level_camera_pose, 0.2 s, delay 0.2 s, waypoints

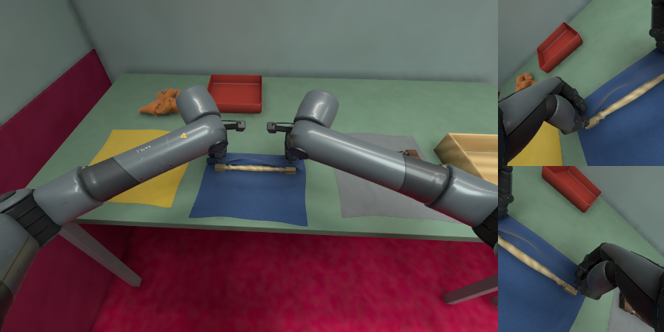R 122 487 459, -2 98 -17, 5 17 98, 2, tips 17 40 122, 25 58 123, 6 59 123, -13 57 121. L -85 487 470, 0 98 -18, -4 -18 -98, 9, tips 17 -34 124, 25 -60 125, 6 -60 125, -14 -59 121. Base. Head 0 49. Camera 536, 0 75 66, 100 0 0
R530622365498598483505517598002t500500500i500500500m500500500r500500500 L479622367500598482496482402009t500500500i500500500m500500500r500500500 B500500500 E500500

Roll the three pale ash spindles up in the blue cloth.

R530622367499599488505512599000t501510497i499495499m500498499r500502500 L479622370500599487496487401010t500501500i500499500r499499500 B500500501
